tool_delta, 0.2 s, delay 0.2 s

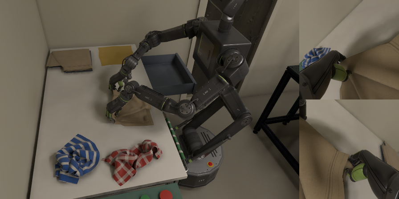R -145 942 1119, 8 100 0, -99 8 -10, 3, tips 16 43 120, 25 60 125, 5 61 125, -12 56 122, -28 58 109. L -134 943 910, 7 100 1, 97 -7 23, 1, tips 16 -45 120, 18 -61 124, 4 -61 124, -13 -60 122, -28 -61 109. Base. Camera 1759, 4 66 75, 100 -6 0

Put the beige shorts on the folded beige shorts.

R499498505501499500497t505532480i495475489m500487494r500498500l501498500 L498503505499500500499t506468479i502525490m500511496r500504499l500503500 B500500500
